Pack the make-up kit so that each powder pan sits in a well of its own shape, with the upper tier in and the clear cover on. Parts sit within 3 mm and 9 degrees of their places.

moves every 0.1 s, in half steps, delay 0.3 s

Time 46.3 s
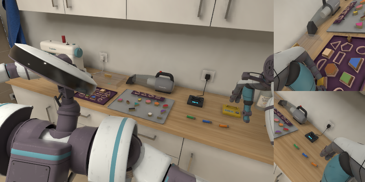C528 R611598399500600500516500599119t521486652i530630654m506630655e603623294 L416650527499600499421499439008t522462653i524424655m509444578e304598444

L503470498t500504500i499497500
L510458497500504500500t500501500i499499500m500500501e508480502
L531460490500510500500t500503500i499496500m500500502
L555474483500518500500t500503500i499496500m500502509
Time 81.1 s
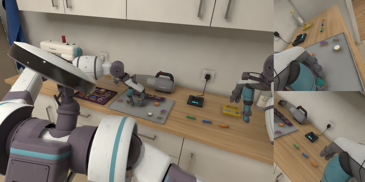C528 R611598399500600500516500599119t521486652i530630654m506630655e603622293 L506651487501600501400501501020t522462653i534421654m509424654e366595479

L500494500i500505500
L500484500i499506500
L497468502i499507500e498478497
L491456505500496500500t500498500i499502500m500501500
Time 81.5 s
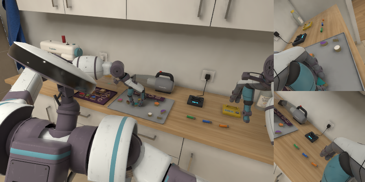C528 R611598399500600500516500599119t521486652i530630654m506630655e602622293 L506651487501600501400501501017t522462654i534424655m509426655e366595479

L477456515500484500500t500492498i499502498m500503498
L458468528500472500500t501487497i499504498m500506498
L434482546500456500500t501484495i499506497m500507497e433466475
L416494559497446499500i499507497e423468470
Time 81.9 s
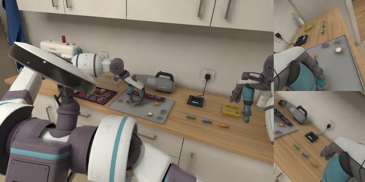C528 R611598399500600500516500599119t521486652i530630654m506630655e603622293 L505645487501600501400501500016t521464654i534429656m509425655e365592479

L405498564500438500500t501486496i499508497m499507497e419470465
L402500566500434500500e425472464
L402498566500434500500i498508498e435474465
L401498569500434500500m500506498e443480468
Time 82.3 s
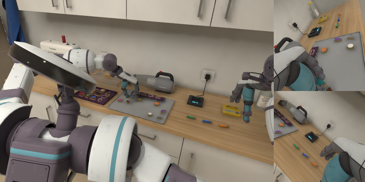C528 R611598399500600500516500599119t521486652i530630654m506630655e602622293 L493641496501600500404501473013t521460653i534428655m509427654e354585474

L405500567501436502500e452484472
L409502562501440502500
L425500551501450502500
L442506539501462502500
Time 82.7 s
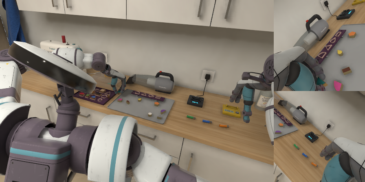C528 R611598399500600500516500599119t521486652i530630654m506630655e602622293 L473641509502600500426501433011t521460653i534429655m508427654e339581468

L465512524502476503500
L483520514500486504500
L496522505e504498503
L499522503t501491498i499506498m500504498
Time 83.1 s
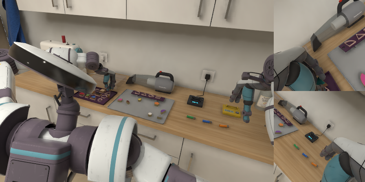C528 R611598399500600500516500599119t521486652i530630654m506630655e603622293 L458641520502600500454501411012t521460653i534429655m509427654e333581464

L500514500
L499510498
hold
hold
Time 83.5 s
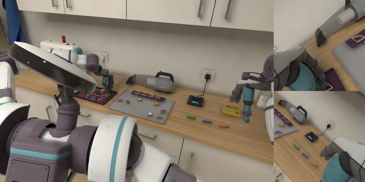C528 R611598399500600500516500599119t521486652i530630654m506630655e603622293 L455645522501600500460500408012t521460653i534429655m509427654e333581464

hold
L500500500503498496500
L501500497506496494500
L501500497506496494500
L499502498
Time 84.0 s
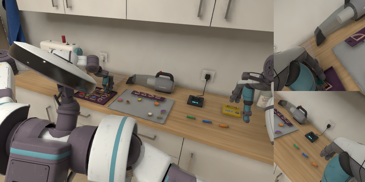C528 R611598399500600500516500599119t521486652i530630654m506630655e602622293 L455646522500600500460500408012t521460653i535429655m509427654e333582464

L500508500502498499500
L500516500
L500514500
L500510500t501493498i498504498m500503499
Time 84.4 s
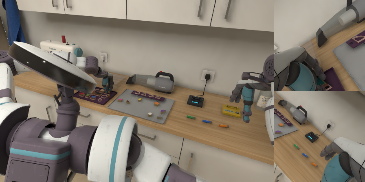C528 R611598399500600500516500599119t521486652i530630654m506630655e602622293 L455646522503600503462504408012t521460653i535429655m509427654e331583464

L500504500t500498500i499501500m500501500
L500504500t500501500i500499500m500499500
hold
Lt500501500i500499500m500499500
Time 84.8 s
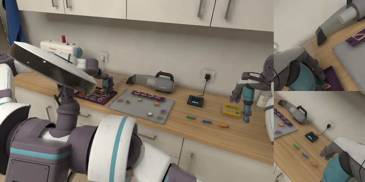C528 R611598399500600500516500599119t521486652i530630654m506630655e602622293 L455649522503600504462505407012t521460653i535429655m509427654e331584464

L500494500i500499500m500498500
L502486499t500501500
L503470498t500504500i500495500m500494500e503480496
L509462495500498500500t500501500i500496500m500497500
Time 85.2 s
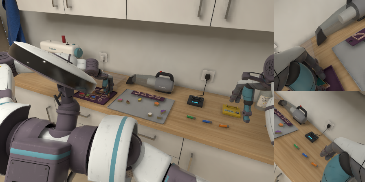C528 R611598399500600500516500599119t521486652i530630654m506630655e602622293 L455649522503600504462505407015t521462653i535427655m508426654e331585464

L526464485500490500500t500503500i500493500m500495500
L548478471498482501500t501502500
L576490455498474501500i499496499e583470534
L597498444498466501500t501500500e612462540
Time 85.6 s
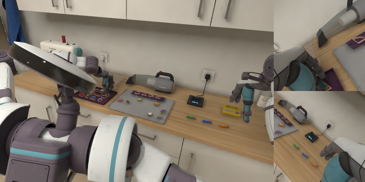C528 R611598399500600500516500599119t521486652i530630654m506630655e603622293 L456645522504600504462505407021t521464653i535424655m508423654e332581464

L609500437498462501500e634462542
L612500435498460501500e647464537
L611500436498460501500e655472530
L610500434498460501500e663476521
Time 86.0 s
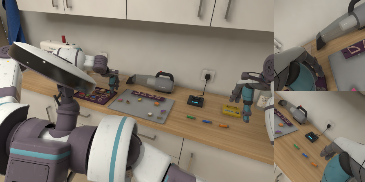C528 R611598399500600500516500599119t521486652i530630654m506630655e603622293 L469641513503600503479504402027t521466653i534418654m509419654e347576469

L611500433498460501500e664478511
L611500433498460501500e666484501
L612500435499462503500e665492492
L612500435499462503500e662498483
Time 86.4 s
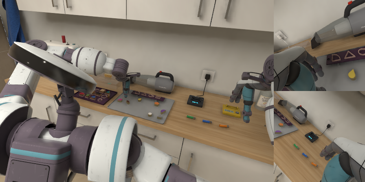C528 R611598399500600500516500599119t521486652i530630654m506630655e603622293 L488641502503600503503503400027t522466653i534418654m509419654e376570475

L610502434498460501500e658508476
L610500434498460501500e655512466
L606500436498462501500e647516459
L601502439498466501500e637518453
